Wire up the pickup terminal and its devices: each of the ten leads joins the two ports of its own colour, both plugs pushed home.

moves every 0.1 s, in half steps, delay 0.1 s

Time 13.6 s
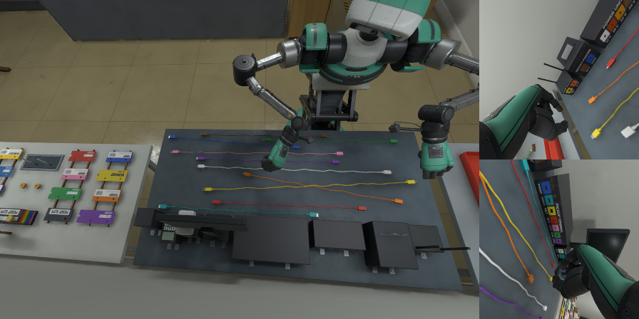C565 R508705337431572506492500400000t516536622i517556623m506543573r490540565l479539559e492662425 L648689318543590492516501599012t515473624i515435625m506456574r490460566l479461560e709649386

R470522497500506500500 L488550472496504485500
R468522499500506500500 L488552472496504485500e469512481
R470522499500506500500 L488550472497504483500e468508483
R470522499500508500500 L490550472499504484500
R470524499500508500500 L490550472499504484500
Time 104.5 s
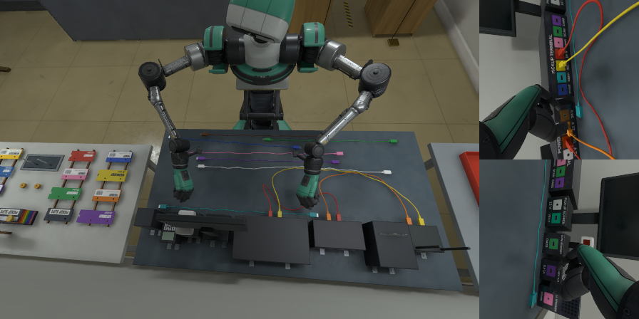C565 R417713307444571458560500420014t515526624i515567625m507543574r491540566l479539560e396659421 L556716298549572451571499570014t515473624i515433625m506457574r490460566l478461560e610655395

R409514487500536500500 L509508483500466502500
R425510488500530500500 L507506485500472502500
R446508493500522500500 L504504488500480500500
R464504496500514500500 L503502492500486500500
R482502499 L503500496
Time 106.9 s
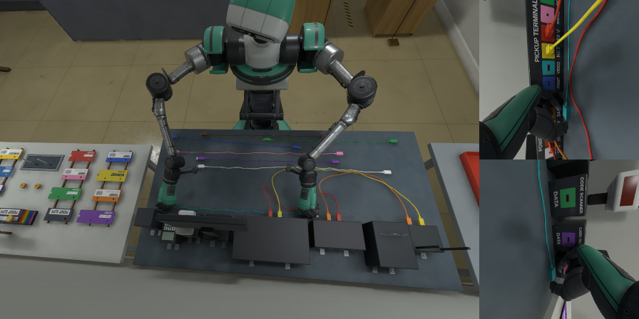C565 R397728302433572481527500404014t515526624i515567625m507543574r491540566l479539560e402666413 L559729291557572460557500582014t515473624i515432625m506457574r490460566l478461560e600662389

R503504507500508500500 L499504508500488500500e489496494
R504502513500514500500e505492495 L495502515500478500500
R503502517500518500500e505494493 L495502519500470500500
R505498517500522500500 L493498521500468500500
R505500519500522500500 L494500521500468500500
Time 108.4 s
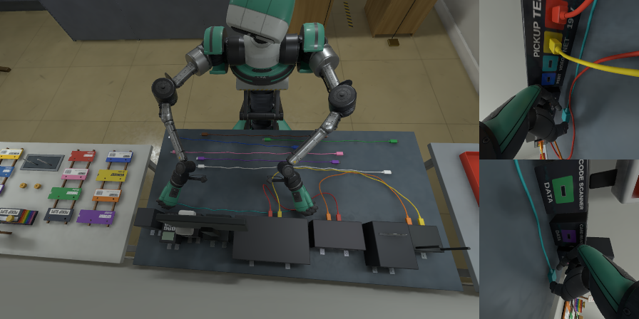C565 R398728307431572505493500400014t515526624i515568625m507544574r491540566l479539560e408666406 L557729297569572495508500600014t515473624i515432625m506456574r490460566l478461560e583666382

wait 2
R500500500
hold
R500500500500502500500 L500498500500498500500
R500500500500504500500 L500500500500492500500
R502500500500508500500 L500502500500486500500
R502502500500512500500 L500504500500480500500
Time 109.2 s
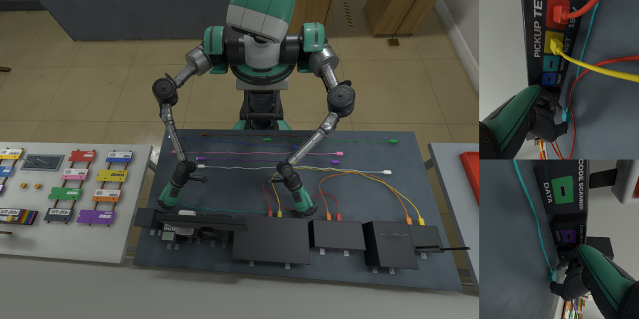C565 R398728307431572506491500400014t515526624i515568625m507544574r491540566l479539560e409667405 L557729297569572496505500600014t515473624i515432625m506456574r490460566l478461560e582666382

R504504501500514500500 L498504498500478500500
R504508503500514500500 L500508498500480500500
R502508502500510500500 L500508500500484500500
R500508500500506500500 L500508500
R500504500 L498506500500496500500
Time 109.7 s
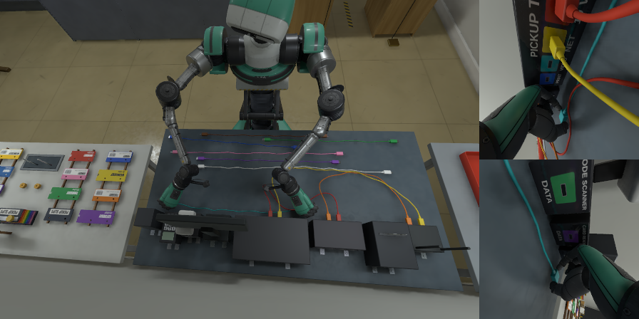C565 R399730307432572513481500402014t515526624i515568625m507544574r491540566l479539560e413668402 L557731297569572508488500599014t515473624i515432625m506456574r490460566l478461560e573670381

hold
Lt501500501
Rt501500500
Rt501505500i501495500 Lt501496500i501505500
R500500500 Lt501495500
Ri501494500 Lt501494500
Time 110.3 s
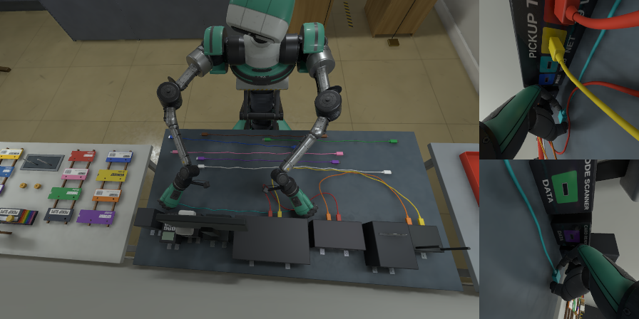C565 R399731307432572514480500402014t514527624i515567626m507544574r491540566l479539560e413668402 L557731297569572509487500599014t514473625i515433625m506456574r490460566l478461560e572670381

Rt500504500i500494500 Li501507500
Rt500504500i500494500 Lt501495500
Rt500502500i500497500 Lt501495500i501507500
Rt501506498i502492497l500500499 Lt501499500i501505499
Rt501512496i502486495m500500497r500500498l500500498 Lt501493498i502511497m500500499r500500499l501500499
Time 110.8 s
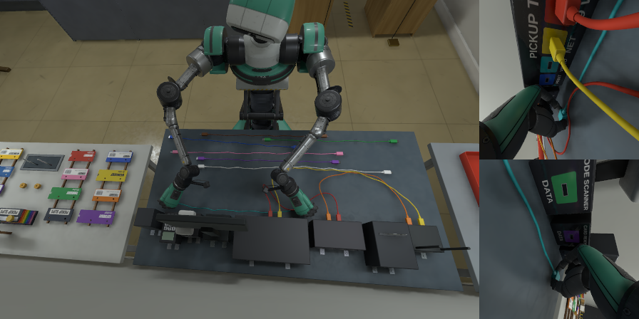C565 R399730307432572514480500402007t515531625i515562627m507544574r491540566l479539560e413668402 L557731297569572509487500599007t514467625i515436627m506456574r490460566l478461560e572670381

Rt502517494i503481493r500500497l501500497 Lt502487495i503518494m500500497r500500497l501500497
Ri503483494m500500497 Lt502482494i503520493
Rt502515495i503484494m500500497r500500497l501501497 Lt502483494m500500497r500500497
Rt502517495i503482494m500500497r500500497 Lt502483494i504521493m500500497r500500497l501499497
Rm500500497l500500498 Lm500500497
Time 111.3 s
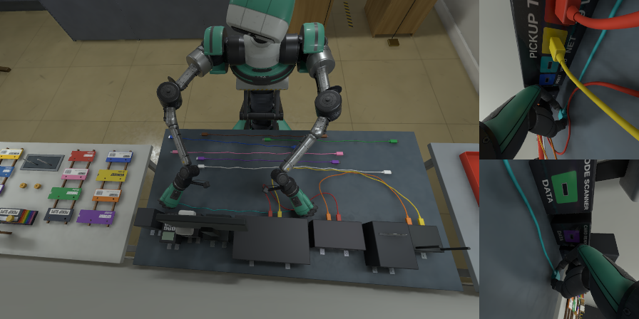C565 R399730307432572514480500402005t515532624i516561626m507544570r491540563l479539556e413668402 L557731297569572509487501599004t515466624i515437626m506456571r490460563l479461557e572670381

Rm500500497r499500497l500500498 Lm500500497r500500497
Rt502515495i503484494m500500497l500500498 Lm500500497r500499497l500500498
R500498500t501507498i502492497m500500497r500501497l500501498 L500502502
R500490500t501508498i502491497m500500497r500501498l500501498 L500496502m500500497r500499497l500500498
R500476500t501508498i501492498 L500482502e504482501
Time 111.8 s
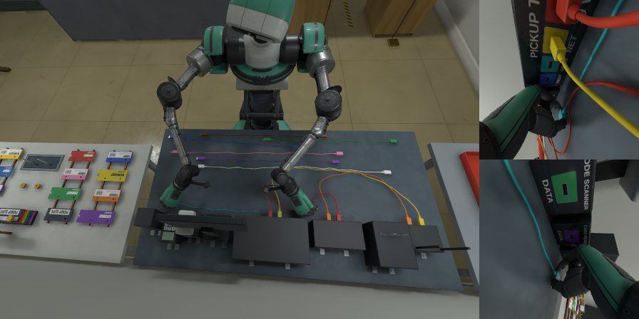C565 R399730307432572514480500402005t515532624i516561626m507544566r490540559l479540553e413668402 L557731297569572509486501599004t515466624i516437626m506456567r490459559l479460553e572670381

R500460500m500501498r500501499l500501499 L500464502t502486496i501518494m500500497r500499498l500499498
R504450501500498500500r500502499 L500450502500504500500t502490497i500512496
R510450504500492502500 L497448504500508500500t501492498i500510497m500499498r500499499
R518454503500484502500 L493454503500516500500r499498499l500499500
R528464505500478500500e476476520 L489464506500522500500t501490497m500499500
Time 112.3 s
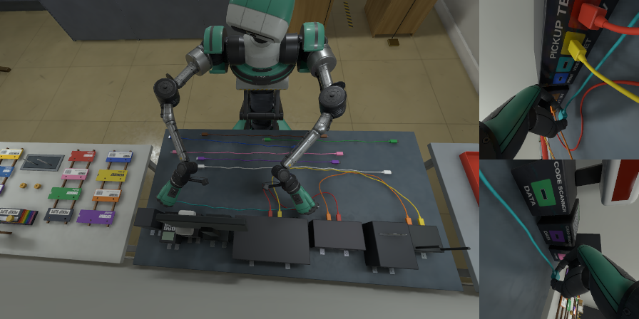C565 R400721307432572512482500402006t515532624i516561626m507545563r490542557l478541552e411664404 L557722297569572507489500599006t515467625i515438626m506456563r490458557l478459551e575664381

R534474504500472500500e476478520 L487474508500530500500r500499500
R540480504500468500500 L485480508500534500500
R542484505500464500500 L485484508500536500500e544478513
R543484507500464500500 L483484507500538500500e544480515
R541486507500464500500i501490497r499501500 L482484509500538500500i502511497e542482515
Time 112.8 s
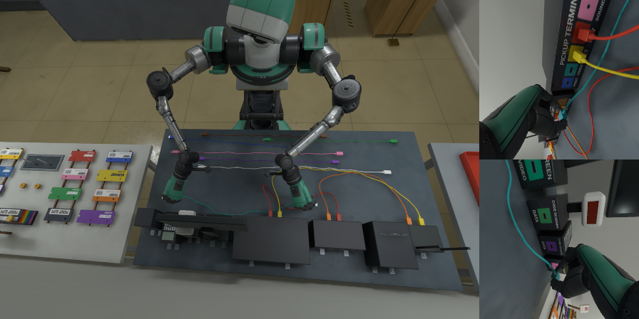C565 R409714308430572494508500400006t515532624i516561626m507545563r490542557l478541552e405660409 L553715298569572489516500599006t515467624i515438626m506455563r490457556l478458551e586659383

R541488507500464498500i501491497 L482488509500538500500i502510497e540488515
R542488503500464498500 L485488508500536500500e540488517
R540490503500464500500t501509497 L485490506500536500500
R540494503500464500500t501509498i501492498 L485492506500536500500i501510497
R540494501500464500500 L485494504500538502500
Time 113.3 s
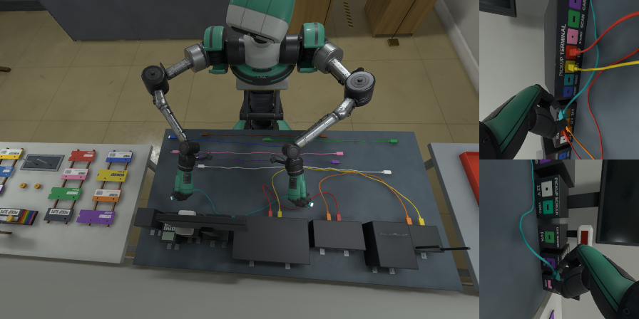C565 R420711308436572473539500408006t515531624i515561626m507545563r490543557l478541552e400659415 L548712299562572467547500588006t515467624i516438626m506455563r490457556l478458551e596655387

R540496501500464500500 L485496504500538502500
R541496499500464500500 L488496502500538500500
R539498498500464498500 L486496502500538500500e526494516
R537498498500464498500 L486498502500536500500
R536498500500464500500t501510497i502489497 L486498502500536500500t501489497i501512497
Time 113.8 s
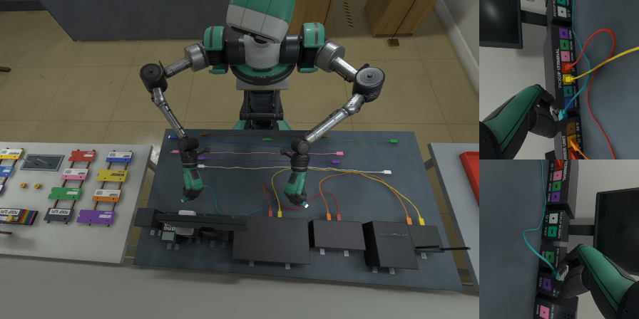C565 R431710307448572454566500425006t515532625i515561626m507545563r490543557l478541552e398658418 L544711299547572449574500567006t515467624i515438626m506455563r490457556l478458551e604655391

R538500500502464500500t501511496i502488496 L488500502500538500500t501490497i501510497
R541498499500464500500t501513496i502486496r500500499 L488496502500538500500i502511497
R541496497500464500500t501508498i501492498 L488498502500538500500t501488497i502513496
R539498498500464500500t501510497i501490497e507486493 L486498502500538500500t501490497i502511497m500500499
R537498498500464500500t501508498i501492497e508494489 L486498502502538502500t501488497i502512496e497476504
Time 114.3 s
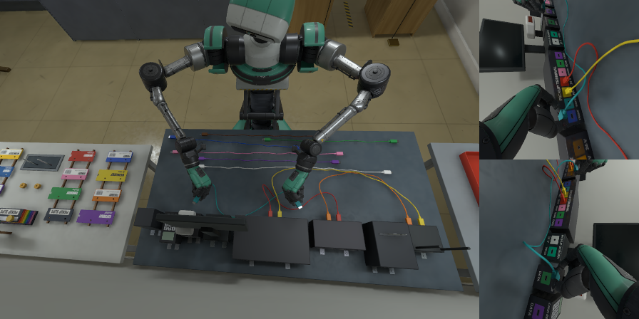C565 R442710306465572440587500450006t515532624i515561626m507545563r490543556l478541551e398657418 L539711299528572436592499539006t515467624i515438626m506455563r490457556l478458551e608654394

R539498496500462500500t501510497i501490496 L488496500502538500500t501486496i502514495e496478501
R539498496500462500500t501508498i501492498 L488494498500536500500t501484495i502516494
R537498498500466498500t501510497i501490497 L488498500498534500500t502482494i503517494
R533498499500470498500t502512497i502488497 L488498500500532500500t502481493i503518493
R527498498500474500500t501510497i501490497 L492498501500526500500
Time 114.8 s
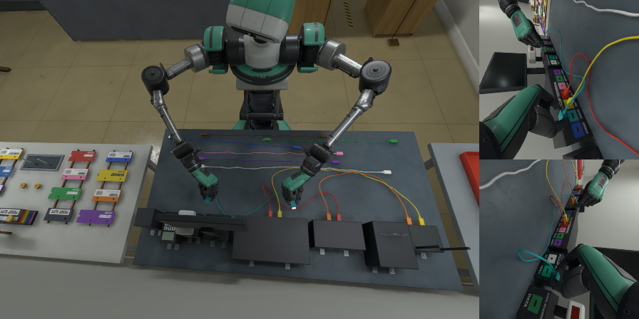C565 R452710305486572432598500479006t515532624i515561626m507545563r490543556l478541551e400660415 L535710299506572431600500508006t515467625i515439626m507455562r490457556l478458551e609653395

R518498499500482500500t501508498i501492498 L494498501500518502500t502484495i502516495r499500499l500500499
R510498500500490500500 L498498502500512502500t501486496i502515496
Lt501492498i501510498
L500500500t501491498l501500500
Lm500500501r500500501l501500501
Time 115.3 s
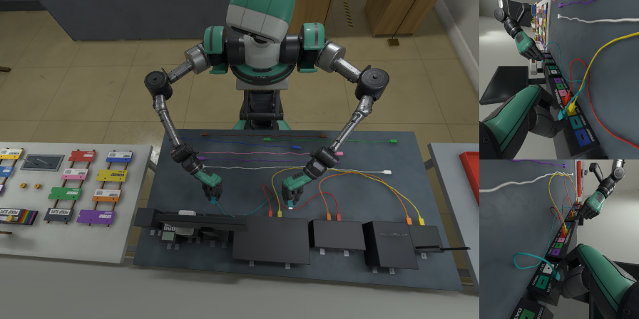C565 R457709304496572431600500493006t515532624i515561626m507545563r490543556l478541551e402664412 L533710299495572431600501493006t515467624i515438626m507455562r489457556l478458551e610661394

hold
hold
R500506498 L500506500
R499516496500498500500 L499516496502500500500
R499532494500498498500 L500532490504500501500e487514490
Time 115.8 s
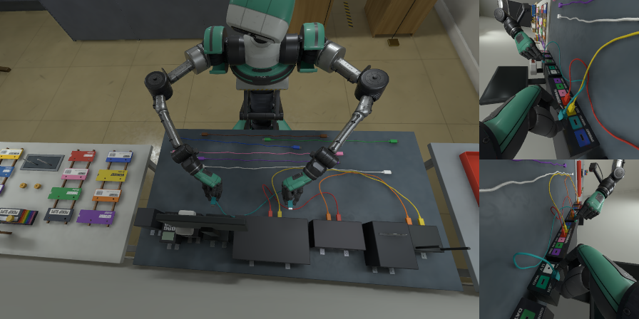C565 R457710304495572431600500493006t515532624i515561626m507545563r490543556l478541551e402664412 L533711299495572431600501493006t515467625i515438627m507455563r490457557l478458551e610661394

R497542491500498498500 L500542486506502501500e484520489
R498544489500498498500 L500544486506502503500
R498540488500496498500 L500540486506502503500
R500532490 L502530486
R498518488 L500518486502500500500
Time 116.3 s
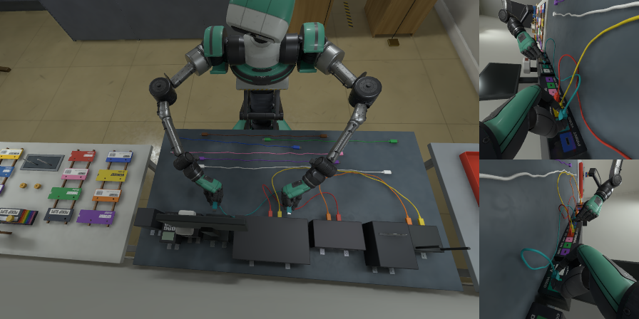C565 R456720301499573431600498496006t515532624i515561626m507545563r490543556l478541551e404670410 L533721295493575435600503492006t515467625i515438627m507455563r490457557l478458551e606667392

R500506490 L500508490
R501502494500500498500 L499500494
hold
hold
L500500500
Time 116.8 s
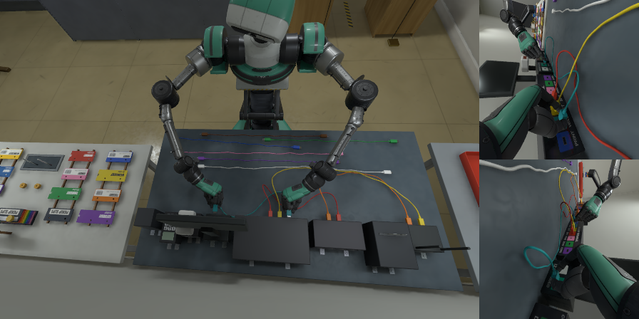C565 R456722299499573431600497496006t515532624i515561626m507545563r490543556l478541551e406672409 L533723293493576435600503492006t515467625i515438627m507455563r490457557l478458551e603669390

hold
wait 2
R498500500492500501500e493498507 L500498502496500499500
R498500500488500500500 L500498502492498499500
R498500500490500500500 L498500500
R500498498 L499498496
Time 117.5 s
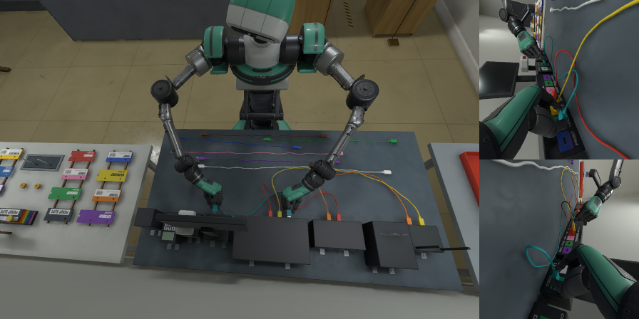C565 R456722299499569428600497496006t515532624i515561626m507545563r490543556l478541551e405672409 L533723293494574433600502493006t515467625i515438627m507455563r490457557l478458551e604669391

hold
hold
R500500500
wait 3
R502500498
R503500496 L500498498
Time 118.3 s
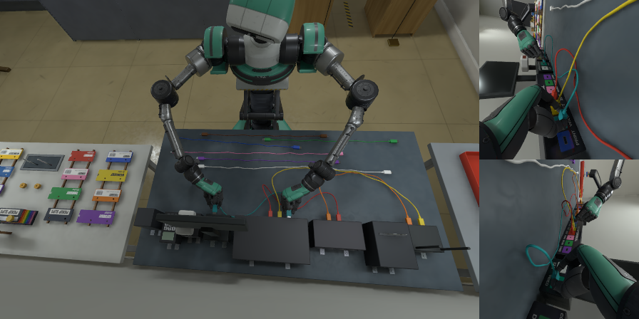C565 R456722299499568427600497496006t515532624i515561626m507545563r490543556l478541551e405673410 L533723293494573432600502493006t515467625i515438627m507455563r490457557l478458551e604669390

R501500496 L499498496
R499498496 L499500494
R499498494 L499500494
R501498494 L501500494
R499500494 L501500492t500489497i502511496
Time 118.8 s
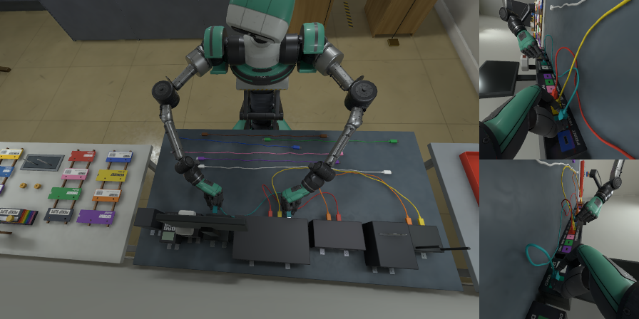C565 R456722298499568427600497497006t516532624i515561626m507545563r490543556l478541551e406673409 L533723292494574433600502493006t515467625i515438627m507455563r490457557l478458551e603670390

R499500494t500509497i502489496 Lt500488496i502513496
Rt500511497i502487496 Lt500486495i502514495r500500499
Rt500513496i502486495 Lt500484495i502515495
Rt500515495i502485495 Lt500483494i503517494
Rt501517495i503484494 Lt500481494i503519493
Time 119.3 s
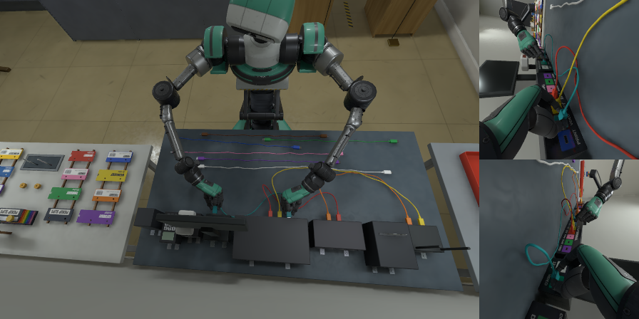C565 R456722297499568427600497497006t516532624i515560625m507545563r490543556l478541551e407674408 L533723291494574433600502493006t515467624i515439626m507455563r490457556l478458551e602670390

Ri503483494
Rt501521493i504480492 Lt501478492i504522491
R497500493500500502500t502530487i505471486 L501500492498500498500t503468486i506531485
R496502489501500504500t502531486i505470485 L504502488499500496500t503467485i506532484
R496500485503500507500t503531486i504469484 L505502485503500494500
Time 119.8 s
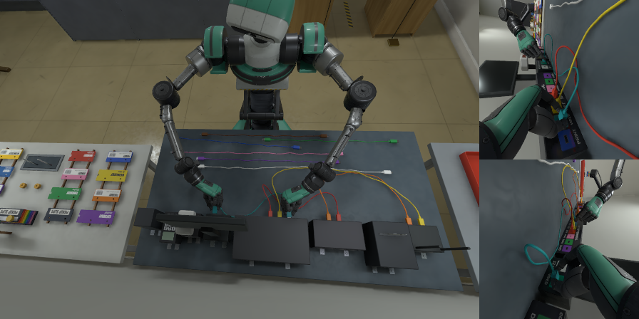C565 R456722297499568427600498497005t515533624i517560626m507545563r490543556l478541551e407673408 L533723291494573432600501493005t515467624i516439626m507455563r490457556l478458551e602670390

R497498483507500505500 L505502481507500493500
R495496481514502502500 L505498481513498494500
R495498481516502501500 L503498480517498497500
R495504483502502500500 L505504483502498500500
R496510485484502501500 L505510485484500501500
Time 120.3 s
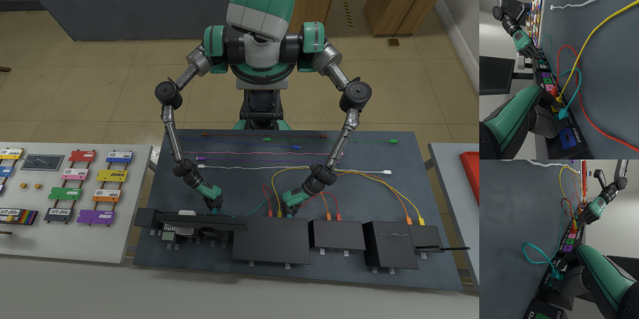C565 R456721296497575434600501497004t517533624i517560625m507545563r490543556l478541551e411671404 L533722290497580440600498492005t517466624i517439626m507455563r490457556l478458551e597669387

R494514487477502502500 L506514487476500500500e522506512
R494512487482500501500 L505512485482498499500
R494506485494500501500 L505506485494498499500
R495502483504502501500 L505502483504498501500
hold
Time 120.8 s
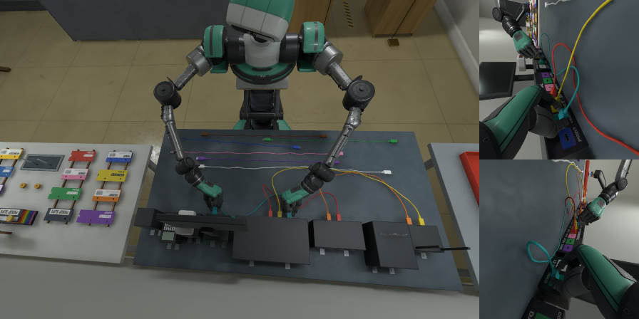C565 R456722296497567426600502497004t517533624i517560625m507545563r490543556l478541551e408674407 L533723290496572431600498492005t517466624i517439626m507455563r490457556l478458551e600669389

R494502485
R494502485
hold
hold
R497498483510502500500 L503500480511498498500
R497496481518502499500 L504496478519498497500
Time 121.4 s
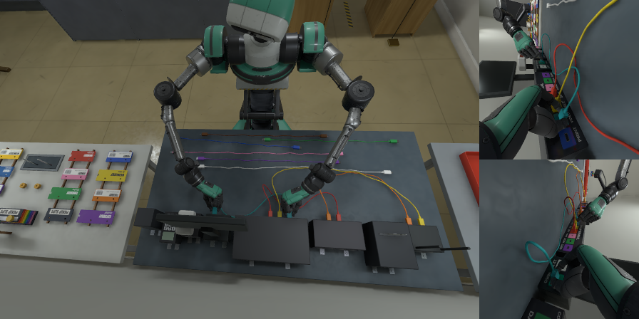C565 R456722296497568427600502497004t517533624i517560625m507545563r490543556l478541551e409673406 L533723290496573432600498492005t517466624i517439626m507455563r490457556l478458551e600669388

R497498481
R497504483502502500500e510492491 L503504482502498500500
R496506487490502500500 L505508485488498500500
R496510487482500501500 L505512485480498501500
R496514489482500501500t500530487l500501499 L505514485480498501500
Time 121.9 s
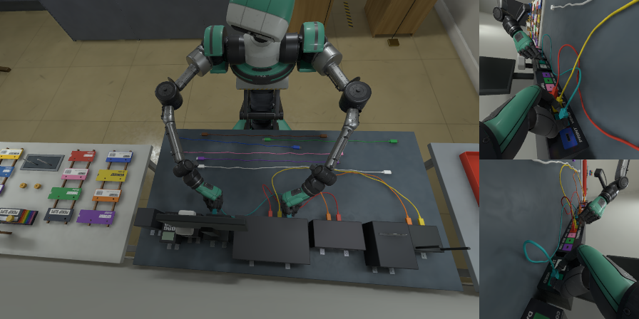C565 R456721295497572431600501497004t518533624i517560625m507545563r490543556l478541551e411671404 L533722290496577437600498492005t518466624i517439626m507455563r490457556l478458551e597669387

R496510487486502502500 L505510485486498500500
R496504487496502501500 L504506487496500499500
R496502487504502501500 L504502487504500499500
R496502487506500499500 L504502487506498499500
hold
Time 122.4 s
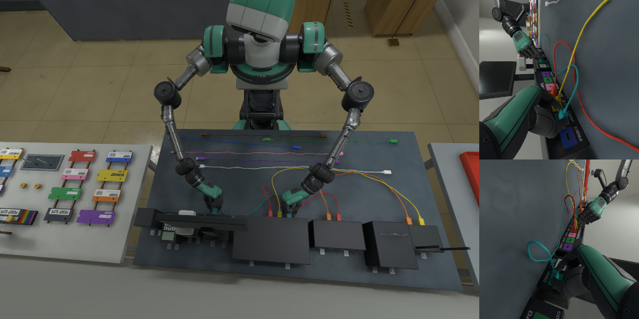C565 R456722295496567426600502497004t517533624i517560625m507545563r490543556l478542551e409673406 L533723289496572431600498492005t517466624i517439626m507455563r490457556l478458551e599670388

hold
R496504487 L504506487
R496504485
L505506485
R497504483
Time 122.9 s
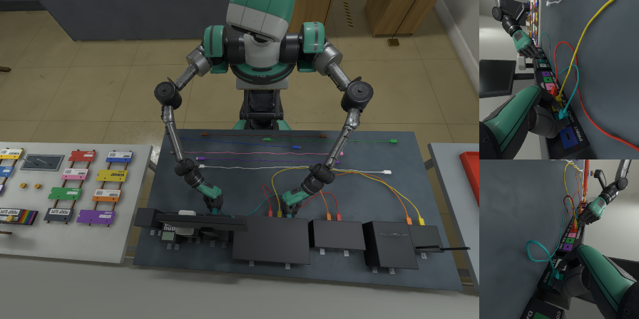C565 R456722295497568427600502497004t517533624i517560625m507545563r490543556l478542551e409673406 L533723289496573432600498492005t517466624i517439626m507455563r490457556l478458551e599670388

Lt502468486i505533484m500500499l500500499
Rt500523491i504476489 L505506485t502475490i504526489
R496504485t500508498i501491498 Lt501491497i501509497m500500499l501500500
R498502488t500499500i501501500 L502504488t500501500i501499500m500500501l500500501
R497502491t500499500 L502502490t500501500i501499500m500500501
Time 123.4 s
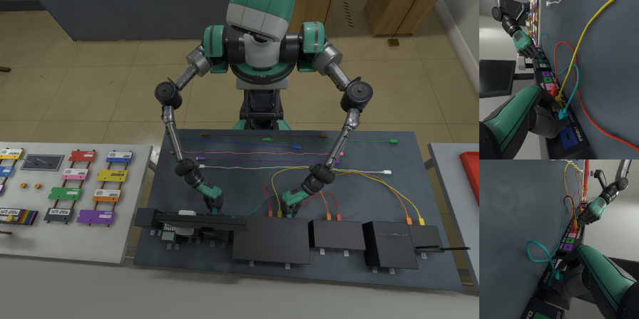C565 R456722295497568427600502497005t517532624i516561626m507545563r490543556l478542551e410673406 L533723289497574432600498492006t517467624i516438626m507455562r490457556l478458551e598670388

R499502496t499498500i500502500 L501502496t499502500i500499500
R502500502t499498500i500502500 L500500502t499502500i500499500
R501496506t500495500i500504500m500499502r500499502l500499501 L501496506t499506500i500495500m500500502r500501502l501500501
Rt499496500i500504500m500499505l501497503 Lt499505500r500503503l500500503
R499498504i499503500m499498507r500498506l501497505 L499498504t499503500i499495499m500502507r500502506l501502505
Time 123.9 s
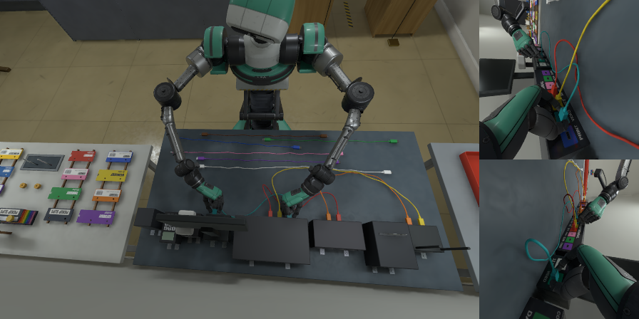C565 R456722294496568427600502497012t517528624i516565626m507544564r490542557l478542551e409673406 L533723288497573432600498493012t517472624i516435626m507455564r490458557l478458552e599669388

R501496504t499499500m499499507r500499504l501498506 L497496506t499501500m500502508r500501504l500501503
R500490510t499500500m499500506 L498490510t499500500i498497499m500501507r500500503l501502504
R501478520m500500502r500500502l500500503 L501478520m500500504r500500502
R501466531t499500500m500500502r500500502 L501466531t499498500m500500502r500500504l501501503e528468515
R502454539m500500502l501500502e469464527 L503456541t500493498i501506499m499500500r500500503e533458520
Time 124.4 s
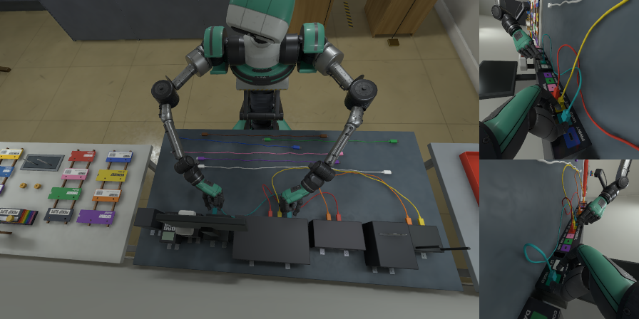C565 R456719297496568427600502497014t516526624i516567626m506543572r490541562l478539558e407671408 L533720291497573432600498493015t515474624i515430625m507457573r490460563l478461558e602667389

R503454545r500500502l501500502 L503452545t499500500i501500501m499500501r500500503e535458524
R502460539r500500502 L502460539t500498499i501501500r500500501e529470521
R501472529r500500502 L501472529t501493498i501507498m500500499r500499498l500500499e520480515
R502486514 L500488514t500501500i500501500m500499501r500499500l500500501e509488508
Rr500499501 Lt500496499i500506499m500499499r500500499l500500499
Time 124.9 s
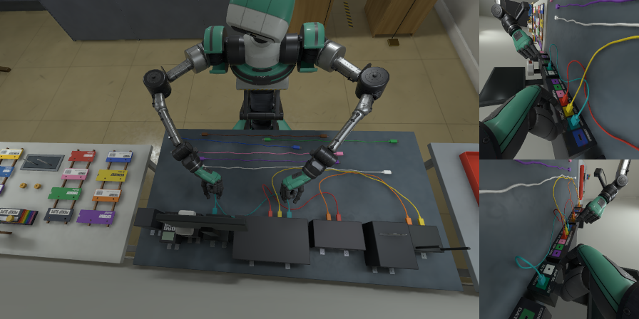C565 R456710306496568427600501497014t515526624i516567626m506543574r490541565l479539560e400664415 L534710301497573432600498493006t516467623i516435624m506457573r490460565l478461559e609659394

Lt501492498i501509498m500500497r500500497l501500497
Lt499505501i499498501m500500501r500500501l501500500
Lr500500502
Lt499510502m500500502r500500502l500500502 B498505500
Lm500500501r500500501l500500501 B495513500
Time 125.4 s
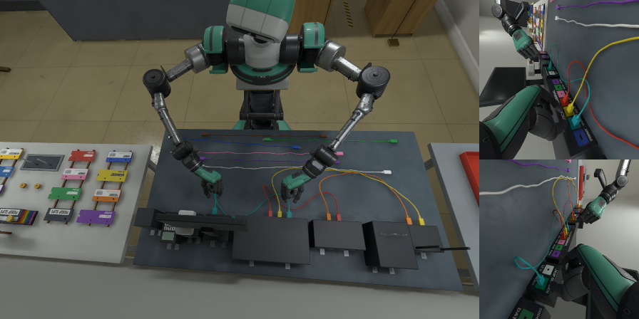C565 R457709307497568427600501497014t515526624i516567626m506543574r490540566l479539560e400663415 L534710301497573432600497493011t515471624i515434625m506457574r490460565l479461559e609658394

L504500503 B492524499
B489533499
B486542499
B484548500
B483552499
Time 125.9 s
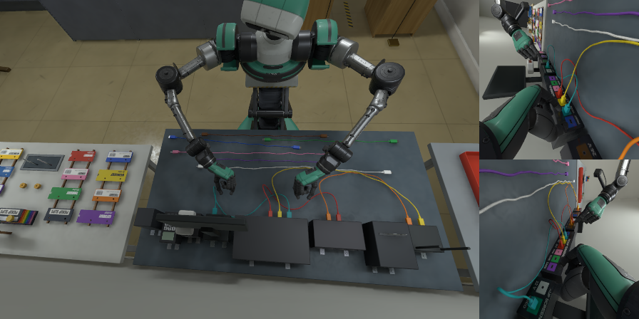C565 R472710311497568427600501496014t515526624i516567626m506543574r490540566l479539560e413663419 L549710305497573432600497493014t515473624i515433625m506457574r490460566l479461559e623658398

B482554499
R500500500 B481555499
B481554499
B483551499
B485546499
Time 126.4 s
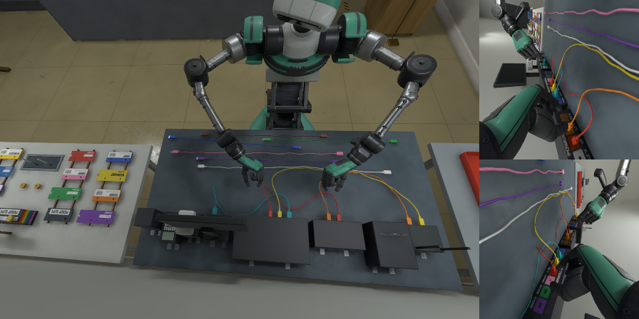C565 R500709319496568427600502496014t515526624i516567626m506543574r490540566l479539560e441663427 L577710312497573432600498493014t515473624i515433625m506457574r490460566l479461559e651658405

B487540500
B489532500
B492522500
B496512500
hold
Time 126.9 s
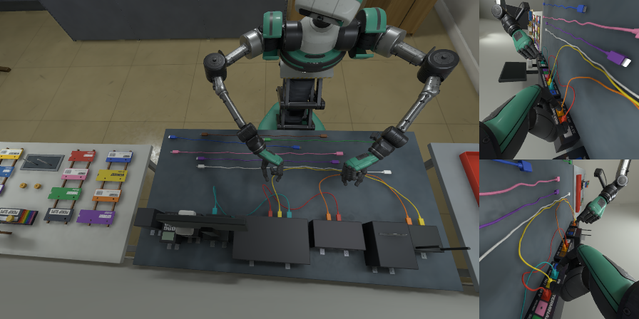C565 R518709323496568427600502496014t515526624i516567626m506543574r490540566l479539560e460663432 L595710317496573432600498492014t515473624i515433625m506457574r490460566l479461559e670658410

hold
hold
hold
hold
hold
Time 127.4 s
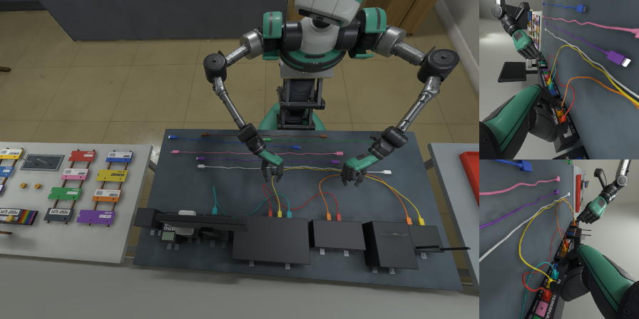C565 R517709323496568427600501496014t515526624i516567626m506543574r490540566l479539560e461663432 L594710317497573432600498492014t515473624i515433625m506457574r490460566l479461559e671658410

hold
hold
R493498507500504500500 L499500506500496500500
R485498516500510500500 L498498514500490500500
R473498528500516500500 L492498527500484500500
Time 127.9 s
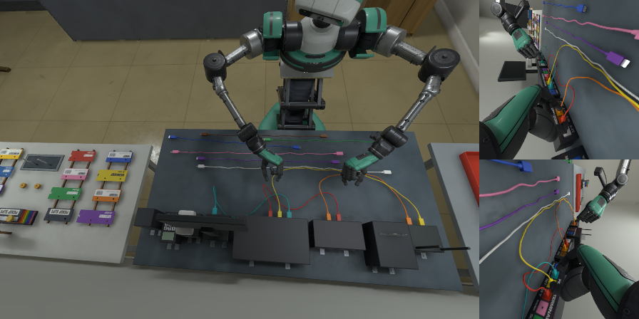C565 R516710324495568427600501494014t515526624i516567626m506543574r490540566l479539560e461663432 L595711317498574432600497494014t515473624i515433625m506457574r490460566l479461559e671657410

R462498536500522498500 L488498537500478500500
R455498541500526498500 L489500543500474500500
R452500543500528500500 L489500545500472500500e500462510
R452500547500530500500 L488502547500470500500
R447500550502534498500 L490502549500466500500
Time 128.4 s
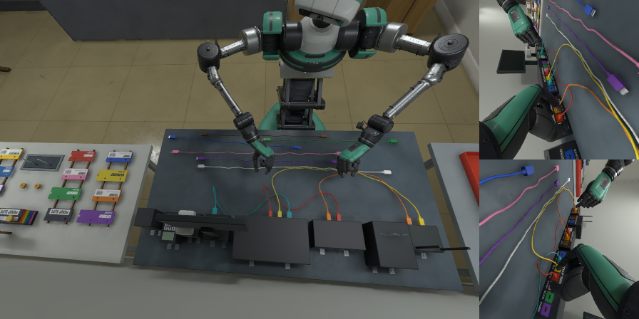C565 R506710334480568430596501473014t515526624i516567626m506543574r490540566l479539560e454659443 L593711327512573433599497515014t515473624i515433625m506457574r490460566l479461559e671646413

R443500553502536498500 L488498549498462502500
R438500555500538498500 L485496552498462502500
R436500554500538498500 L485498552498462502500
R438498555500538500500 L487500553500462500500
R438500555502538500500 L487502553500464500500e471492481
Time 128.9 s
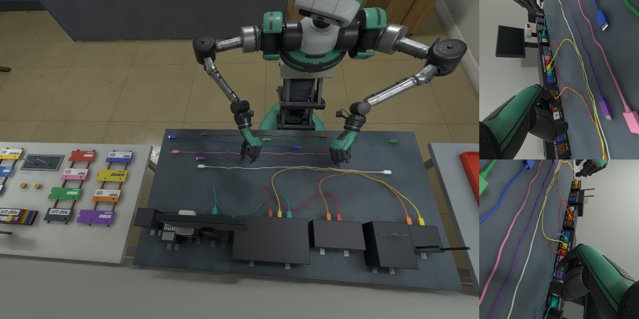C565 R490710348460569440583499444014t515526624i516567626m506543574r490540566l479539560e448661459 L590711341533572439589498546014t515473624i515433625m506457574r490460566l479461559e672650412

R438502555502538498500 L487502553500464500500
R439502553500538498500 L487504553500462500500
R438506555500538500500 L487508553500462500500
R437508552502538500500 L487508553500464500500
R437510552502538498500 L489510553500464498500
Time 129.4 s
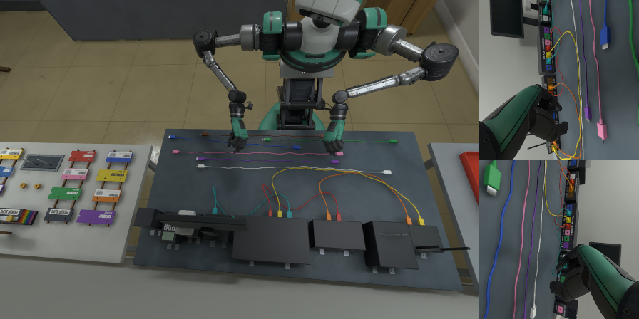C565 R474711363443570457560499420014t515526624i516567626m506543574r490540566l479539560e445665474 L588712355550572453569499572014t515473624i515433625m506457574r490460566l479461559e663649407

R439510553502536498500 L489512553500462498500e439496474
R438510555502536500500 L488512551500462500500e433490477
R436510554500538500500 L488508551500462500500e438496480
R437510552500538500500e506516539 L490510551500464500500e436504483
R437510552502538498500 L490512551500464498500e437498486
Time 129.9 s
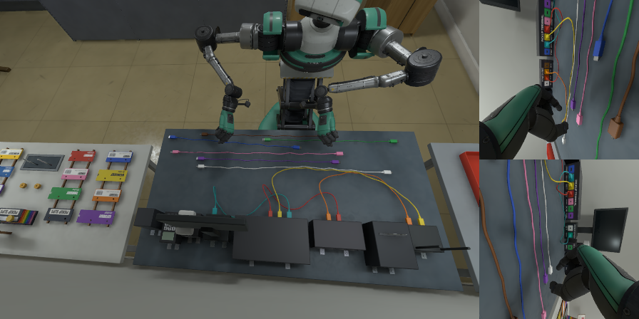C565 R457713378433571478530499405014t515526624i516567626m506543574r490540566l479539560e446668486 L586714369563572471542499591014t515473624i515433625m506457574r490460566l479461559e648649401

R437508552502536498500 L490512551500464498500e431488491
R439512551502534500500 L490510549500464500500e438488494
R446508546500532500500 L491508543500468500500e448488498
R458506536500526500500 L493506533500474500500e455486501
R470504525500518500500 L496504524500482500500e467486503
